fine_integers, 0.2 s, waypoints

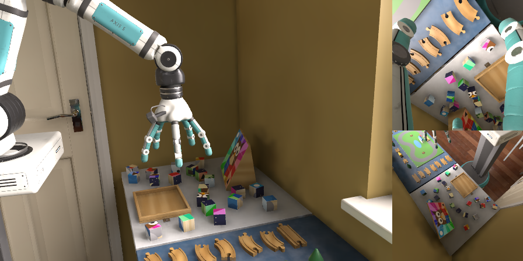R 519 -33 309, 0 0 -100, 0 100 0, 158, tips 0 -90 147, 85 -28 147, 53 73 147, -53 73 147, -85 -28 147. Base. Camera 466 -994 631, 11 96 -27, 99 -13 -6
51859,-3306,30889,10,-31404,17,15810,0,-8980,14669,8546,-2789,14668,5281,7275,14668,-5281,7275,14668,-8546,-2789,14668,0,0,0

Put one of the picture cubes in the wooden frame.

51899,-3288,30904,10,-31404,17,15810,0,-8580,14819,8346,-2689,14768,5181,7125,14768,-5131,7125,14768,-8346,-2689,14768,0,0,0
